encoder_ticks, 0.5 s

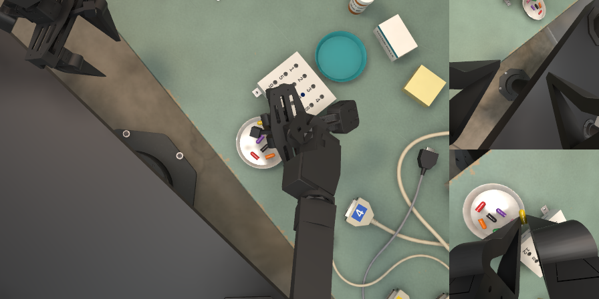R joints 30 15 111 27 45 40, 392 -201 69, 2 38 -92, 47 81 35, 8. L joints 56 2 111 26 36 161, 273 62 182, 9 -60 -80, -86 -45 23, 66. Camera 258 -217 877, 5 5 -100, 69 -72 0
2391,2223,3305,2360,2557,2508,8,2684,2067,3306,2342,2458,3877,66

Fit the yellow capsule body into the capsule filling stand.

2424,2154,3394,2342,2357,2399,8,2684,2067,3306,2342,2458,3877,66
